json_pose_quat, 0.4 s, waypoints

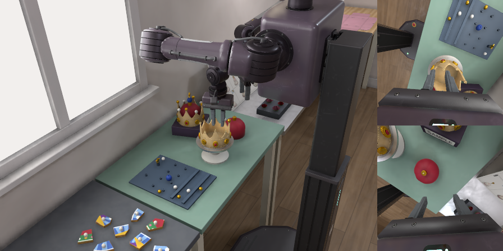R 351 -265 182, 0 0 -100, 70 -71 0, 66. L 308 52 212, 0 0 -100, 96 28 0, 24. Base. Camera -296 1084 966, 49 -68 -54, -83 -56 -5
{"right": {"position": [0.351, -0.265, 0.182], "rotation": [0.001, 0.924, 0.381, -0.001], "gripper": 0.066}, "left": {"position": [0.308, 0.052, 0.212], "rotation": [0.003, 0.601, 0.800, -0.001], "gripper": 0.024}, "base": [0.000, 0.000, 0.000]}

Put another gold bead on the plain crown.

{"left": {"position": [0.318, 0.158, 0.177], "rotation": [0.003, 0.379, 0.925, -0.001]}}
